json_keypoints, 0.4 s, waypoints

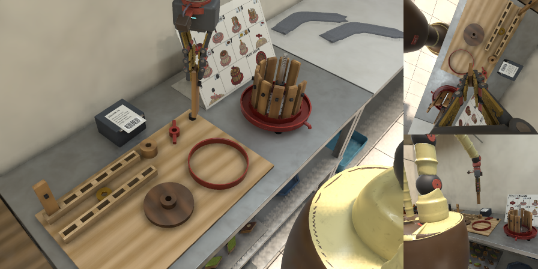R 555 77 358, 0 1 -100, 80 60 0, 11. Base. Camera -13 509 884, 54 -43 -72, -61 -79 1
{"arm": {"points": [555.8, 76.1, 478.4, 543.0, 68.2, 358.4, 567.7, 86.7, 358.5]}, "base": [0.0, 0.0, 0.000]}

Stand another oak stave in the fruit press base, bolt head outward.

{"arm": {"points": [554.7, -75.4, 501.5, 545.4, -85.3, 381.6, 563.2, -65.7, 381.5]}, "base": [0.0, 0.1, 0.000]}
